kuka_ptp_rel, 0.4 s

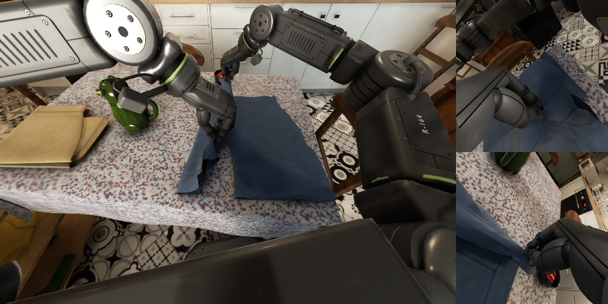R joints 97 35 -87 74 100 -60 -30, 645 -130 79, 18 -9 -98, 45 89 0, 0, tips 13 51 97, 19 49 106, 4 39 101, -10 40 102, -24 42 92. L joints 112 31 -86 117 123 -59 -16, 335 -38 138, 0 1 -100, 20 98 1, 0, tips 12 -31 103, 18 -41 105, 3 -39 105, -11 -38 102, -23 -40 92. Torso joints 516. Base. Head -11 54. Camera 125 -15 375, 57 -11 -82, -20 -98 0

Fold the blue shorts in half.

R: PTP_REL {A1 -0.80, A2 5.67, A3 0.78, A4 3.11, A5 1.66, A6 -0.70, A7 -3.83}
L: PTP_REL {A1 1.53, A2 -11.07, A3 -1.70, A4 -4.17, A5 -3.35, A6 4.75, A7 6.46}
SET_torso({t1 1.7})
